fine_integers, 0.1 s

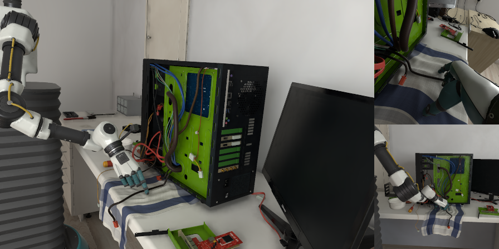R 347 -547 754, 42 0 -91, 1 -100 0, 68, tips 15 -9 124, 15 103 124, 6 44 74, -10 40 66, -21 39 60. Camera -17 -1414 1188, 52 83 -21, 85 -52 6
34657,-54664,75433,-30659,-153,-6734,6753,1511,-915,12365,1473,10275,12418,622,4402,7436,-976,3994,6622,-2150,3920,5954

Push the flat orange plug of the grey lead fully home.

35361,-54297,75306,-30657,-148,-6740,6712,1531,-914,12368,1509,10184,12466,621,4393,7436,-978,3995,6625,-2070,3924,5925
